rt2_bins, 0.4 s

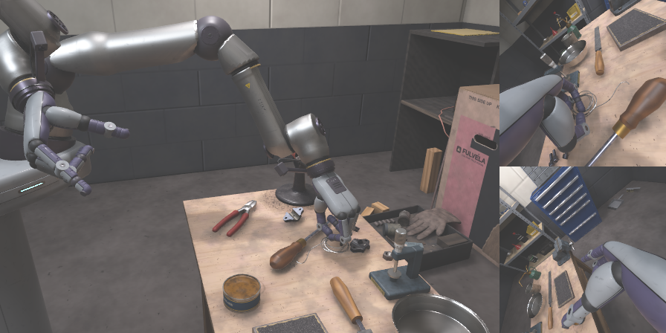R 427 83 312, 71 53 -45, 38 -84 -39, 72, tips 17 -12 136, 28 115 137, 5 38 102, -11 32 93. L 607 498 28, 0 0 -100, -97 24 0, 0, tips 17 -42 112, 24 -57 114, 5 -33 84, -11 -29 75. Camera 970 -212 558, -59 70 -41, 76 64 -1

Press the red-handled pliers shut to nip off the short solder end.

0 123 151 113 111 137 151 132 128 138 129 127 116 128 128 128 128 128 128 128 107 122 159 132 125 117 255 128 128 128 128 129 128 128 128 128 128 128 127
